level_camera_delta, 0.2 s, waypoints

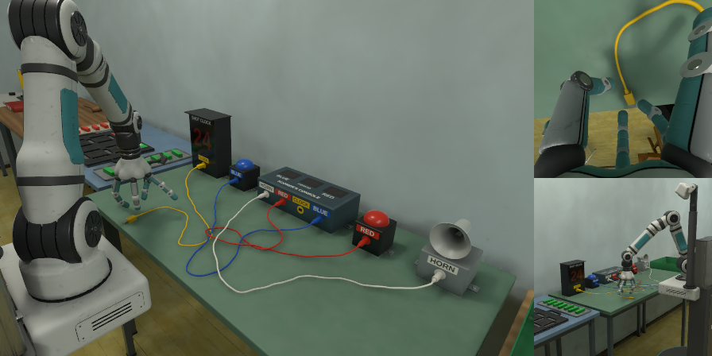R -398 525 983, 0 100 0, -30 0 -96, 50, tips 0 -33 146, 113 -36 129, 19 27 146, -20 27 146, -113 -37 129. Base. Camera 582, 1 41 91, 100 -2 0

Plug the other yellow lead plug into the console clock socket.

R498514499500501500501t500499500i500500500m500500500r500500500l501501501 B500500500
